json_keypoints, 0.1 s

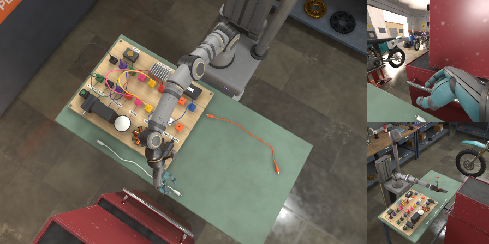R 718 146 175, -1 71 -71, 100 5 3, 17, tips 12 19 104, 13 60 105, 5 37 62. Base. Camera 685 172 1159, -20 -12 -97, -53 85 0
{"arm": {"points": [719.4, 60.9, 260.2, 699.5, 144.7, 174.6, 736.3, 146.4, 175.7], "thumb": [12.4, 18.8, 104.5], "index": [12.9, 59.6, 105.2], "middle": [5.5, 36.9, 62.0]}, "base": [0.0, 0.0, 0.000]}

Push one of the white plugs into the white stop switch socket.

{"arm": {"points": [703.8, 74.6, 258.3, 685.8, 159.6, 173.5, 722.1, 159.7, 173.7], "thumb": [12.7, 19.2, 104.1], "index": [12.8, 59.5, 105.2], "middle": [5.5, 37.0, 62.0]}, "base": [0.0, 0.1, 0.000]}
